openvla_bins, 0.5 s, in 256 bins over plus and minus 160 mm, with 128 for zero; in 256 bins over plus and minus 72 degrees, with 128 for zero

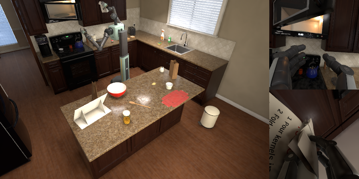R -684 -1834 3278, -69 -68 23, -41 11 -91, 0, tips 0 -7 143, 23 -5 144, 0 11 150, -23 -6 144. L -1010 -1166 3025, -53 -69 50, 84 -33 43, 46, tips 0 33 145, 23 -31 146, 0 -32 147, -23 -31 146. Base. Camera 2303, 0 -81 -59

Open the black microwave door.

128 128 128 128 128 128 0 128 128 128 128 128 128 128 128 128 128 128 128 128 128 128 128 128 128 95 128 128 128 128 128 128 128 128 128 128 128 128 128 128 128
